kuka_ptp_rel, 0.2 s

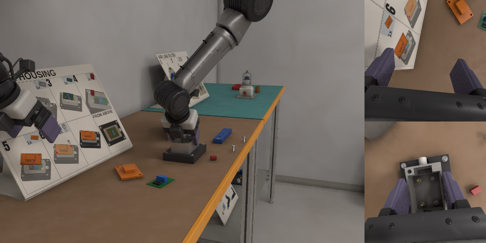R joints 40 33 -122 89 -1 -74 -34, 313 -264 56, 51 -33 -79, -54 -84 1, 56. L joints -56 -4 -7 118 -155 33 -54, 105 116 157, 51 -35 -79, -57 -82 0, 94. Torso joints 747. Base. Camera -659 -42 347, 95 -21 -24, -21 -98 -1

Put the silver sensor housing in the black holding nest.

R: PTP_REL {A1 -0.23, A2 -0.23, A3 0.04, A4 -0.61, A5 -0.07, A6 0.31, A7 0.10}
R: GRIP(44.0)
